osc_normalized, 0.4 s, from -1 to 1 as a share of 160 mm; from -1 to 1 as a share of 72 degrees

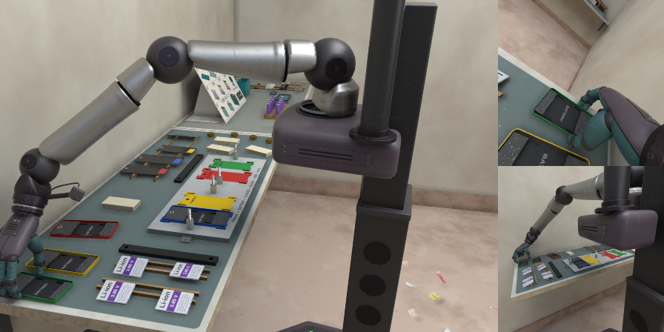R 561 461 14, 0 0 -100, -10 100 0, 58, tips 15 8 124, 23 81 125, 7 81 125, -10 40 60, -21 39 55. Base. Camera -99 981 573, 31 -87 -39, -94 -34 1

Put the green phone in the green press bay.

[0.002, -0.002, 0.061, 0.000, 0.000, 0.000, 0.10, 0.000, 0.000, 0.000, 0.000, 0.000, 0.000, 0.000, 0.000, 0.000, 0.001, 0.009, -0.013, -0.007, 0.007, -0.017, 0.000, 0.000, 0.000]
